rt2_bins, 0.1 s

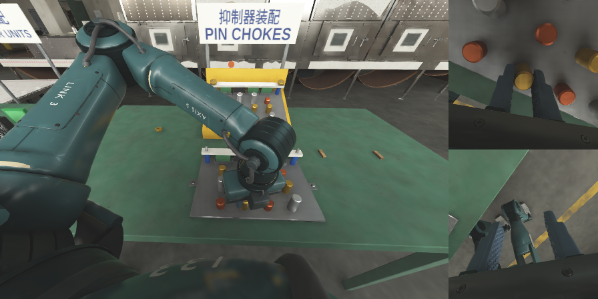R 341 -331 1053, 0 0 -100, -30 -96 0, 50. L 310 63 885, 15 10 -98, 58 -82 0, 21. Base. Head 23 40. Camera 108 33 1218, 71 30 -64, 39 -92 0

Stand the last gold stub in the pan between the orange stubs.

0 128 128 128 128 128 128 140 128 128 128 129 127 128 180 128 128 128 128 128
